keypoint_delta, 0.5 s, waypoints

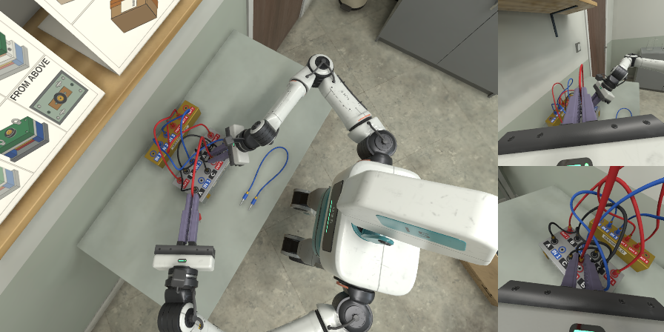R -138 937 247, -69 72 -10, -15 0 99, 13. L -144 674 68, 2 29 96, 100 0 -2, 5. Base. Camera 1085, 0 97 22, 100 0 0

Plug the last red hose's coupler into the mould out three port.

R499504500499500513503500487 L498503499496500500506500500 B500500500
